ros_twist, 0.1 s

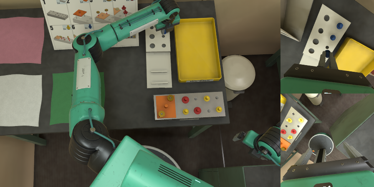R 398 -215 1094, 0 0 -100, 0 -100 0, 110. L 691 344 936, 0 0 -100, 81 -59 0, 12. Base. Camera 88 72 2221, 21 15 -97, 57 -82 0

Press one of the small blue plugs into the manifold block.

right_twist: {linear: {x: 0.000, y: 0.000, z: 0.000}, angular: {x: 0.00, y: 0.00, z: 0.00}}
right_gripper: {position: 0.110}
left_twist: {linear: {x: -0.046, y: -0.137, z: 0.108}, angular: {x: -0.03, y: 0.02, z: -0.04}}
left_gripper: {position: 0.000}
cmd_vel: {linear: {x: 0.000, y: 0.000}, angular: {z: 0.00}}
